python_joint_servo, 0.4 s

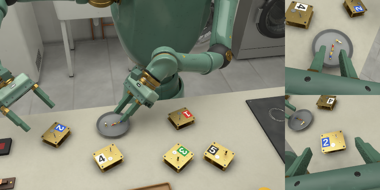R joints 85 101 -90 95 -51 61 -99, 447 -498 879, 51 57 -65, 75 -66 0, 94. L joints 55 -14 -60 84 55 -77 20, 467 -257 840, 23 -72 -66, -95 -30 -1, 30. Torso joints 217. Camera 1077 -355 1478, -71 19 -67, 26 97 0
right.servo_j([1.491, 1.770, -1.579, 1.654, -0.893, 1.057, -1.725])
right.gripper.move(0.094)
left.servo_j([0.962, -0.238, -1.042, 1.473, 0.962, -1.348, 0.342])
left.gripper.move(0.030)
torso.move(0.217)

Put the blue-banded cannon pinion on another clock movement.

left.servo_j([0.950, -0.231, -1.050, 1.465, 0.952, -1.326, 0.328])
left.gripper.move(0.017)
